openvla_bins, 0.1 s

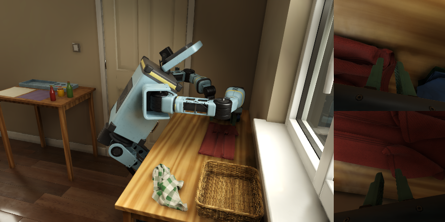R 430 77 1568, -4 93 36, -14 -36 92, 22. L 328 52 1769, 13 94 32, 27 -34 90, 22. Base. Camera 1508, 3 -93 -37

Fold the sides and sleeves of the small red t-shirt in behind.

133 129 131 127 137 132 58 126 124 126 128 127 127 45 128 128 128
